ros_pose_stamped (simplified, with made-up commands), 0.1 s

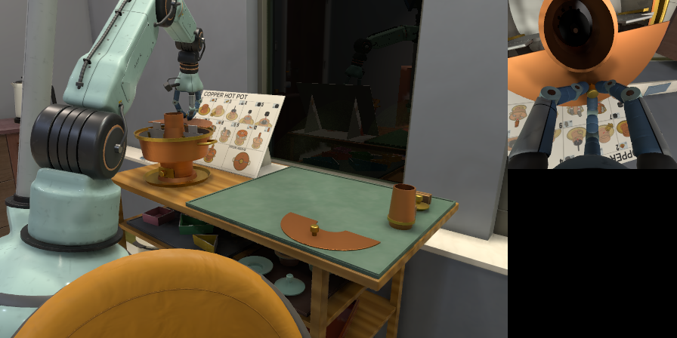R 400 500 205, 5 25 -97, 21 94 25, 13, tips 0 -15 146, 13 6 146, -13 7 146. Base. Camera -163 -704 389, 55 79 -28, 82 -57 -1
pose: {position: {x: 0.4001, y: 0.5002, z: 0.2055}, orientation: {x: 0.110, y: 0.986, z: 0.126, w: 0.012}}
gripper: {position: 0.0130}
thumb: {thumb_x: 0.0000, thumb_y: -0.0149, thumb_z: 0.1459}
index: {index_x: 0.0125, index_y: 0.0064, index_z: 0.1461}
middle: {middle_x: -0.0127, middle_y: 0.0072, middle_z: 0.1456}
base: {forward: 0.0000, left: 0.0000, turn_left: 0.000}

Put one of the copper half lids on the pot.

pose: {position: {x: 0.3975, y: 0.4987, z: 0.1934}, orientation: {x: 0.110, y: 0.987, z: 0.120, w: 0.010}}
gripper: {position: 0.0000}
thumb: {thumb_x: 0.0000, thumb_y: -0.0007, thumb_z: 0.1385}
index: {index_x: -0.0063, index_y: -0.0037, index_z: 0.1343}
middle: {middle_x: 0.0057, middle_y: -0.0032, middle_z: 0.1340}
base: {forward: -0.0001, left: 0.0001, turn_left: 0.000}
